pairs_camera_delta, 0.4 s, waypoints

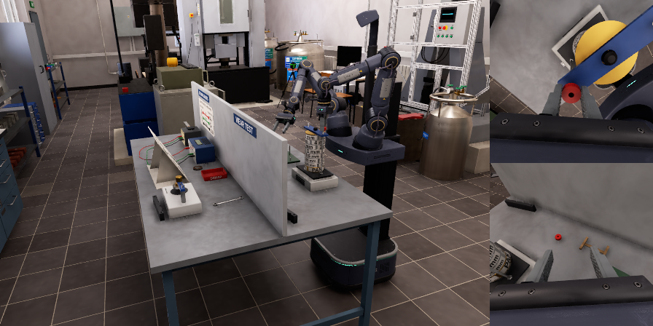R 205 -196 2153, -46 79 -41, -81 -18 56, 59. L 403 -182 1849, 4 93 36, 43 -34 83, 29. Base. Camera 848, -4 -93 -36

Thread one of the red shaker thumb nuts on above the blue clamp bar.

R: position x=+0 y=+0 z=+0 | L: position x=+0 y=+5 z=+2 grip=-29 | base forward=+0 left=+0 turn_left=+0.0
